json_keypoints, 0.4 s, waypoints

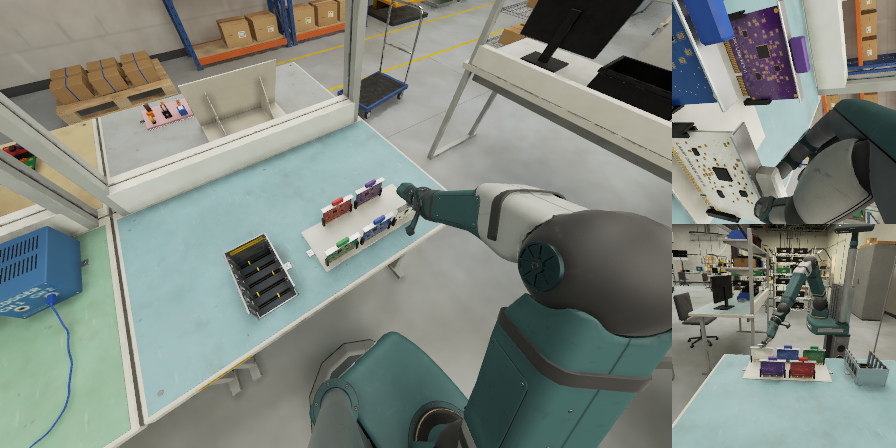R 479 439 110, 57 -5 -82, 8 100 0, 11, tips 15 28 124, 15 65 125, 6 44 75. Base. Head 52 58. Camera -17 227 716, 33 42 -85, 79 -62 0
{"arm": {"points": [410.0, 444.8, 208.3, 477.7, 423.7, 110.3, 480.3, 454.5, 110.3], "thumb": [15.2, 28.3, 124.3], "index": [15.1, 64.8, 125.2], "middle": [6.3, 43.6, 74.7]}, "base": [0.0, 0.0, 0.000], "head": [0.906, 1.011]}

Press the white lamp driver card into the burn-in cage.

{"arm": {"points": [410.0, 444.9, 208.2, 478.1, 428.4, 110.2, 479.9, 450.1, 110.2], "thumb": [15.2, 35.3, 124.4], "index": [16.2, 58.2, 125.4], "middle": [6.2, 43.9, 74.3]}, "head": [0.903, 1.011]}
